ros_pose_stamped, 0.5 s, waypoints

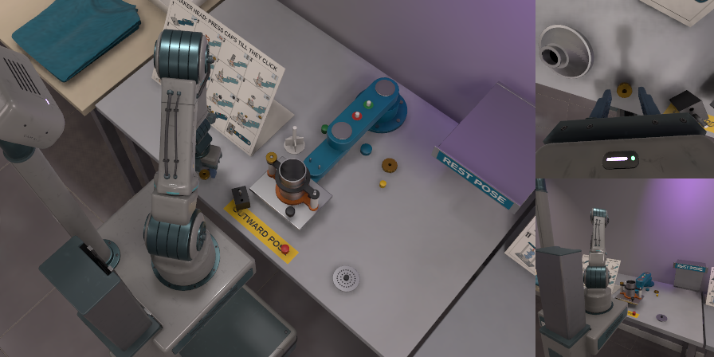R 290 193 33, 0 -1 -100, 45 -90 1, 48. Base. Camera -160 -522 1555, 32 33 -89, 68 -73 -3
pose: {position: {x: 0.2896, y: 0.1927, z: 0.0328}, orientation: {x: 0.973, y: 0.229, z: -0.002, w: 0.003}}
gripper: {position: 0.0482}
base: {forward: 0.0000, left: 0.0000, turn_left: 0.000}

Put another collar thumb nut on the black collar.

pose: {position: {x: 0.2895, y: 0.1920, z: 0.0142}, orientation: {x: 0.973, y: 0.229, z: -0.001, w: 0.004}}
base: {forward: 0.0000, left: 0.0000, turn_left: -0.001}
